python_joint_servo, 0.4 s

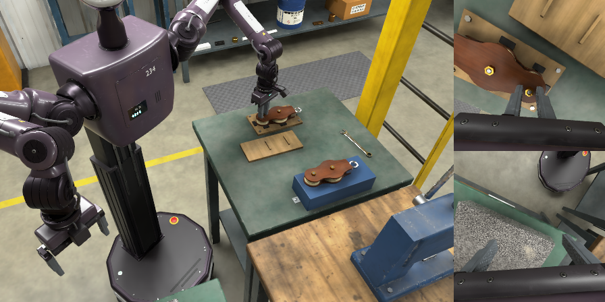R joints 14 132 -6 127 -72 38 125, 331 -389 323, 0 0 -100, 0 100 0, 110. L joints 58 112 -92 118 -56 -4 -91, 229 494 59, 0 0 -100, -11 -99 0, 22. Torso joints 852. Base. Camera 834 -521 1058, -43 55 -72, 79 61 0
right.servo_j([0.250, 2.298, -0.104, 2.210, -1.250, 0.668, 2.188])
right.gripper.move(0.110)
left.servo_j([1.007, 1.953, -1.599, 2.064, -0.985, -0.070, -1.596])
left.gripper.move(0.022)
torso.move(0.852)
base.move(0.000, 0.000, 0.000)

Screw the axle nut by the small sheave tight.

right.servo_j([0.250, 2.297, -0.106, 2.212, -1.249, 0.666, 2.188])
left.servo_j([1.088, 1.957, -1.660, 2.066, -1.006, -0.090, -0.655])
